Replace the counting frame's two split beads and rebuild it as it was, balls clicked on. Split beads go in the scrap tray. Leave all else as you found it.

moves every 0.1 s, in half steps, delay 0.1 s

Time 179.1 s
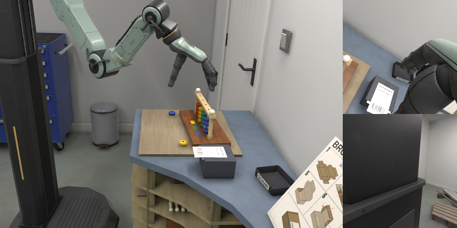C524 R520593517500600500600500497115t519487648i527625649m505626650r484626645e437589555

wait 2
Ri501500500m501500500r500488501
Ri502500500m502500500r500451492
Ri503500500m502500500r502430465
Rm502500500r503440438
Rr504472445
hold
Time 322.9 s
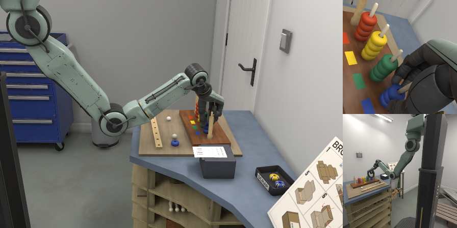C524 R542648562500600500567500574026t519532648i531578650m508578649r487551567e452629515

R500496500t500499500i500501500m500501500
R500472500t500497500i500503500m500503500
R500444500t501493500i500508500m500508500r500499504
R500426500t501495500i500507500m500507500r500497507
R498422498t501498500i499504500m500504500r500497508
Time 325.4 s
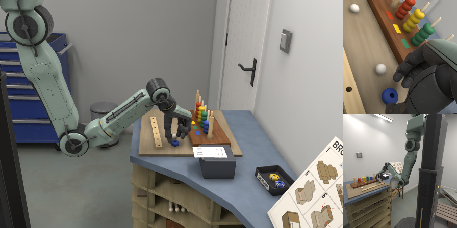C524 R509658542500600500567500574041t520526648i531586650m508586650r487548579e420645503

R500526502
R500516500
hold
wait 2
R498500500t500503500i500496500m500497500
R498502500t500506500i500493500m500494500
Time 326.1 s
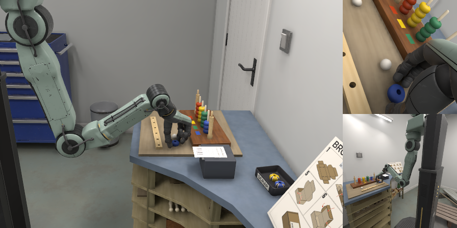C524 R509663542500600500567500574041t520526648i531586650m508586650r487548579e417645503

Rt500509500i500490500m500491500
Rt500510500i500494500m500490500
Rt500504500i500494500m500495500
Rt500503499i500498499m500500499
Rt500509497i499496498m500498498r500501498
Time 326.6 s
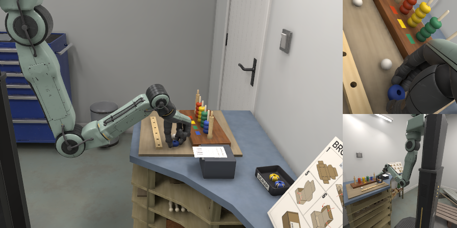C524 R509663542500600500567500574027t520531649i531578650m508578650r487548579e417645503

R502498500t501515496i499494498m500495498r500500496
R508476504t501516496i499493498m500494498
R514450510i499492498m500493498r500500497
R528430517r500500497
R541418523r500500497
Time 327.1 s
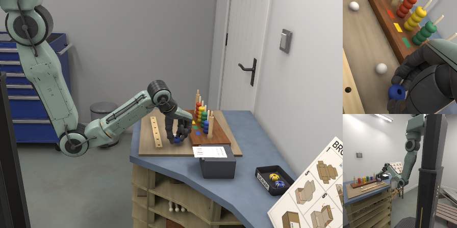C524 R510658543500600500567500574025t519533648i531577650m508578650r487548575e421644504

R551414527r500501497
R555414531r500501497
R559418535
R563426541r500501497
R571442544
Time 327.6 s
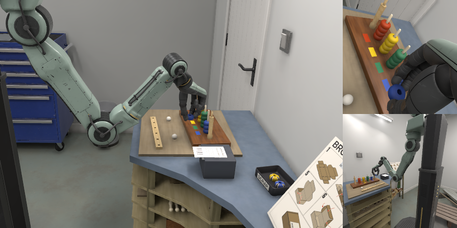C524 R524635551500600500567500574025t519533648i531577650m508578650r487549571e445634511

R575460546
R563490537t502515496r500501498
R545514525
R522516514
hold
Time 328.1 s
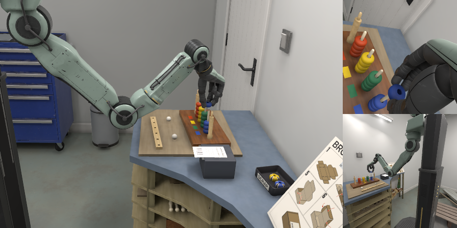C524 R542627562499600500567501574025t520533648i531577650m508578650r487551567e460622517

hold
hold
hold
hold
R500510500
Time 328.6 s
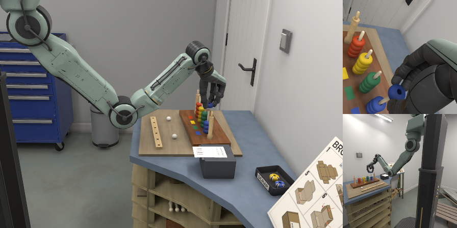C524 R542628562500600500567500574025t520533648i531577650m508578650r487551567e460623518

R500520500
R500526498
R500530498
R500542500
R500552500
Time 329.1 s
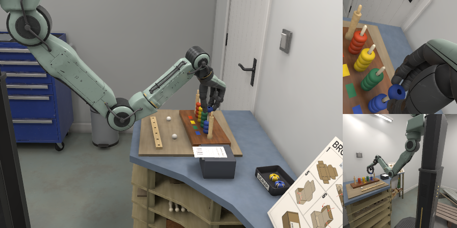C524 R542634562500600500567500574025t520533648i531577650m508578650r487551567e458625517

R500546500
R500530500
R500512500
hold
hold
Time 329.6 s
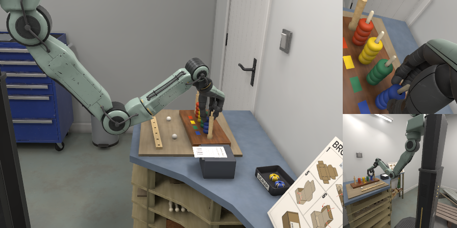C524 R543643562500600500567500574025t520533648i531577650m508578650r487551567e454628516

R500502500t501511498i499494499m500494498
Rt500504499i500498499m500498499
R498502500t500499500i500501500m500501500
hold
Ri500501500m500501500
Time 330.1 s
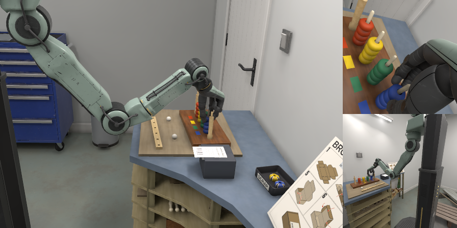C524 R542644562500600500567500574028t520531648i531579650m508579650r487551567e453628516

R500496500t500499500i500501500m500501500
R500474500t500497500i500503500m500503500
R500448500t500493500i500507500m500507500r500499504
R500434502500502500500t500495500r500497507
R498436502500504502500t500498500m500504500r500497508
R484444502500510502500r500499507
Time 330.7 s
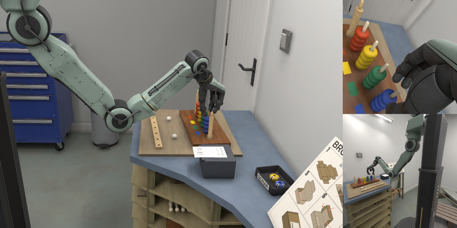C524 R542634562500600500568500573040t520526649i531585650m508586650r487550571e457625517

R466456505500516500500r500500505
R440486507500522500500m500499500r500500504
R420518510498526500500r500500502
R414540512498528500500
R414552512500528502500
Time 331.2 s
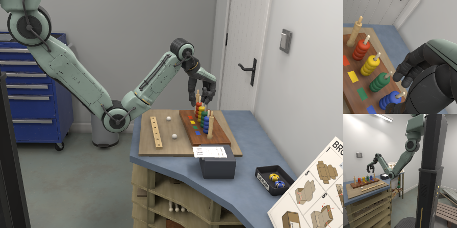C524 R530627564500600500579500561040t520526648i531586650m508586650r487548579e450629520

R418560510500528502500
R420560510498526502500
R420560510498526500500
R422562510500528500500
R422560512500528502500
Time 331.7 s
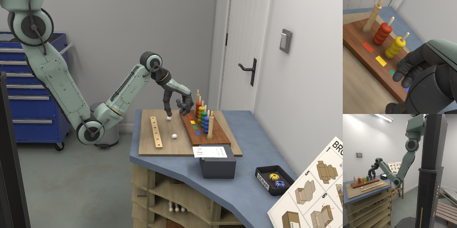C524 R507643567500600500593500537040t520526648i531586650m508586650r487548579e425642517

R424556512500526502500
R438546509500520500500
R454534505500514500500
R476516503500508502500
hold
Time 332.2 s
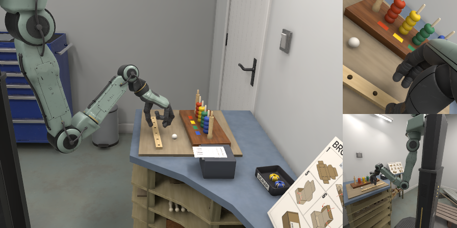C524 R488656569501600500599499516040t520526648i531586650m508586650r487548579e407646510

hold
R500500500
hold
R498508500t500503500i500497500m500497500
R498522500t500504500i499498500m500498500
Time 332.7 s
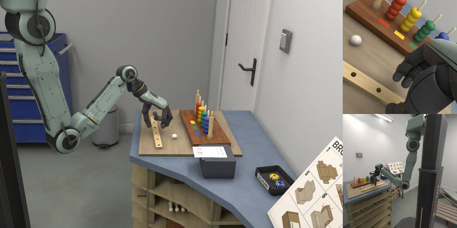C524 R488657569500600500599500515040t520526649i531586650m508586650r487548579e407646510

R500528500500498500500t500501500m500499500
R500526500t500501500i500499500m500499500
R500516500t500506499i500496499m500496499r500500498
Rt500501500i500499500m500499500r500500501
R500502500t500499500m500501500r500500501
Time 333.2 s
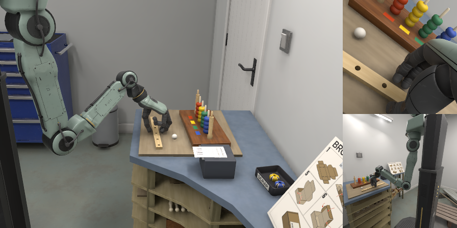C524 R487663569499600500599501515033t520530648i531583650m508583650r487548579e404647508

hold
hold
R500500498t500503500i500497500m500496500
R502502498t500507500i500493500m500493500
Rt500510500i500490500m500490500
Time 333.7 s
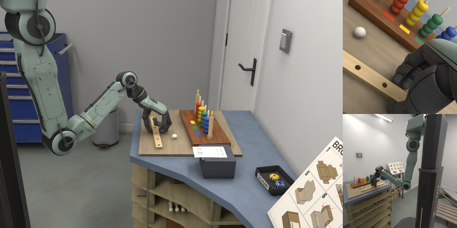C524 R487663569500600500599500515031t520531648i530581650m508581650r487548580e404647508

R500500502t500504500i500495500m500497500
Rt500505499i500498499m500498499r500500499
Rt501513496i499495498m499495497r500500496
Rt502521493i499491497m499491496
R500496500r500500496
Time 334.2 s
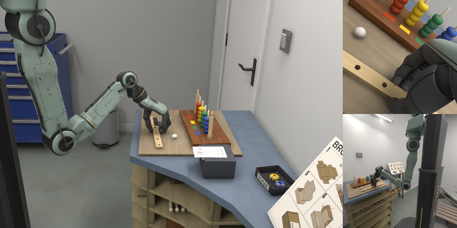C524 R487663569500600500599500515021t520537648i531577650m508577649r487548577e404647508

R508478502t502520494i499488497m500489496r500500497
R522454506r500500497
R540438509r500500497
R556428515r500501497
R566426519
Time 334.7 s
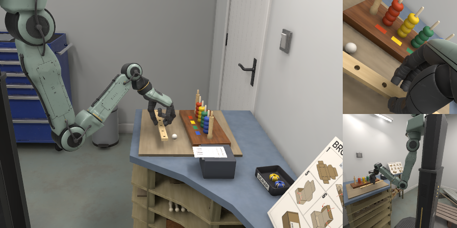C524 R494653571500600500599500515020t520537648i531576650m509576649r487548572e411645513

R570428516t502521493r500501497
R574430516
R576434518500502498500
R580438520r500501498
R583444522
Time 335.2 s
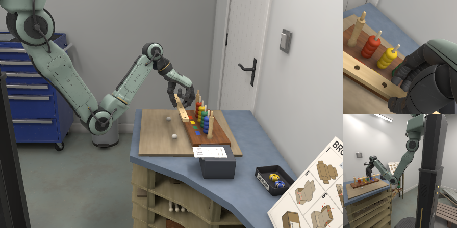C524 R515633576500600500599500515020t520537648i531576650m509576649r487550569e433636528

R587452524
R589464522r500501500
R574482518
R556498515
R530504507
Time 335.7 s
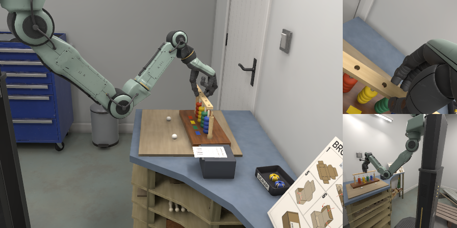C524 R537624582499600499599501515020t520537648i531576650m509576649r487551568e452622537

R506502504
hold
R498500500
R500502500
R500508498502500500500
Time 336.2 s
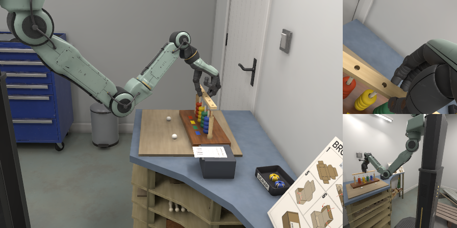C524 R539624583500600500599500515020t520537648i531576650m509576649r487551568e454620537

R498514498
R500516498502502500500
R500514500
R500514500
R500516500
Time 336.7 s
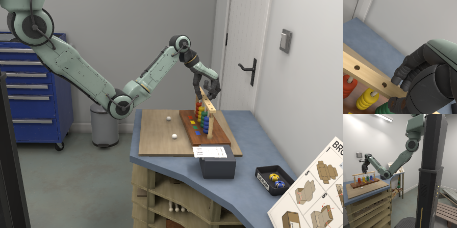C524 R539628583500600501599500514020t520537648i531576650m509576649r487551568e452622536

R500518498
R500518500
R500516500
R500514500
R500510500
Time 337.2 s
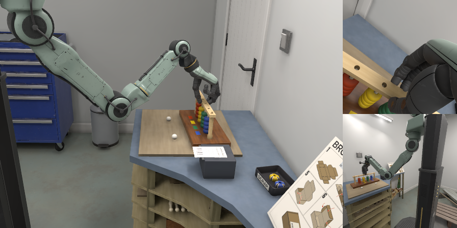C524 R539633583500600501599500514020t520537648i531576650m509576649r487551568e451624535

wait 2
Rt501511497i499494498m499495498
R500502500t500499500i500499500m500499500
Ri500501500m500501500
hold
Rt500500499i500501500m500501500
R500500500t500499500i500501500m500501500
